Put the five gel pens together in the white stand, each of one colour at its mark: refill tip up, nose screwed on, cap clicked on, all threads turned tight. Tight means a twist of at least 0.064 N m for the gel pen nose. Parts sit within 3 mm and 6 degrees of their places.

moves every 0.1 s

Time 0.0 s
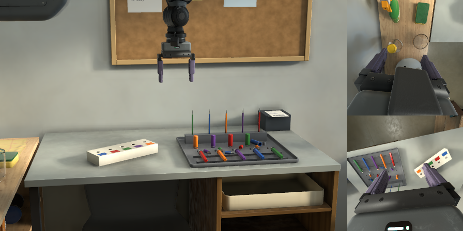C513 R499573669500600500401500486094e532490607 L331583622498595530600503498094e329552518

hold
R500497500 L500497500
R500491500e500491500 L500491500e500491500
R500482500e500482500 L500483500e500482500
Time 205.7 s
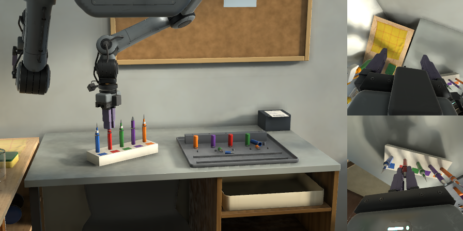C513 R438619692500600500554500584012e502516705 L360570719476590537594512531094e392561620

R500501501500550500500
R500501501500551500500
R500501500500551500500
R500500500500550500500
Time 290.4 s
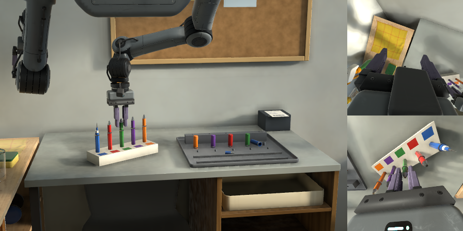C513 R448620700500600500404500471020e519532698 L360570719476590537594512531094e392561620

R500500500500455500500
R500500500500447500500
R500500500500447500500e495484512
R500500500500447500500
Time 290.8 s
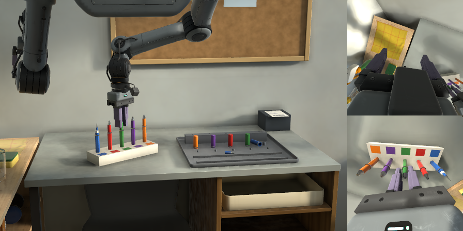C513 R448620700500600500448500414020e517526702 L360570719476590537594512531094e392561620

R500500500500447500500
R500500500500447500500
R500500500500447500500e492482509
R500499500500447500500
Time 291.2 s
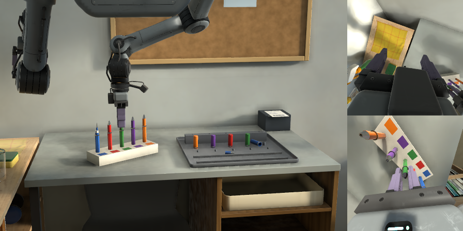C513 R448620700500600500526500403020e514519706 L360570719476590537594512531094e392561620

R500499500500447500500
R500500500500447500500
R500500500500447500500e489481507
R500500500500447500500
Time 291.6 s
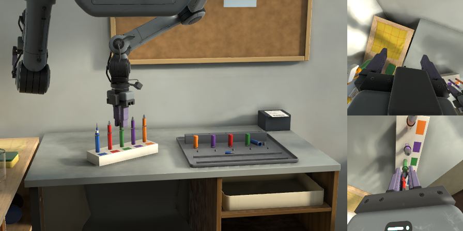C513 R448620700500600500583500443020e510512709 L360570719476590537594512531094e392561619

R500500500500447500500
R500500500500447500500
R500500500500447500500
R500499500500447500500e492489502
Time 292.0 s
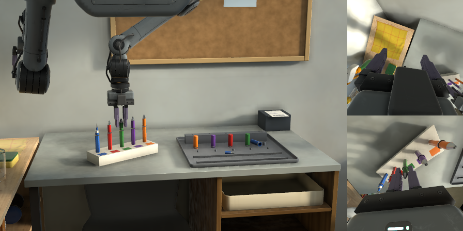C513 R448620700500600500595500531020e505504711 L360570719476590537594512531094e392561619

R500499500500447500500e498497501
R500500500500447500500e501500500
R500500500500447500500e500499500
R500500500500447500500e499498500
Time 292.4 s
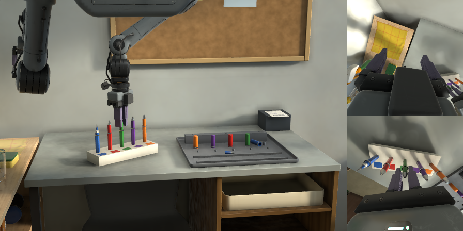C513 R448620700500600500553500585020e504503711 L360570719476590537594512531094e392561620

R500500500500449500500e500501500
R500500500500459500500
R500500500500472500500e500500500
R500500500500486500500
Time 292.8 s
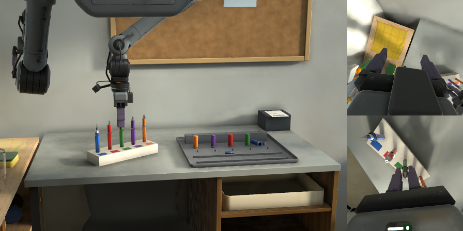C513 R448619700500600500484500599020e504503711 L360570719476590537594512531094e392561620

R501501500500496500500
hold
R500500500500500500480
R500500500
hold
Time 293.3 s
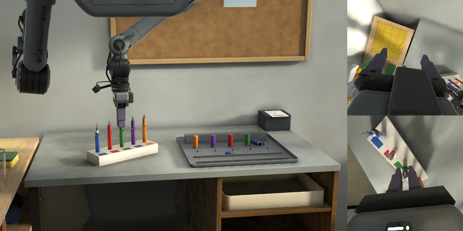C513 R448620700500600500480500598020e504503711 L360570719476590537594512531094e392561620

hold
hold
hold
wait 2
R500500500500522500504
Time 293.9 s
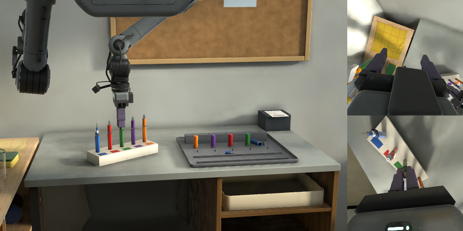C513 R448620700500600500480500598013e504503711 L360570719476590537594512531094e392561620

R500500500500544500500
R500500500500552501500
R500500500500552501500
R499500500500552500500
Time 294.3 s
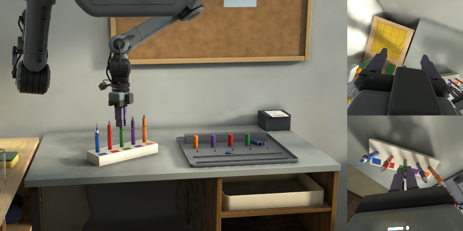C513 R448620700500600500550500587013e510511710 L360570719476590537594512531094e392561620

R499500500500552500500
R500500501500552500500
R500500501500552500500
R500501500500553500500
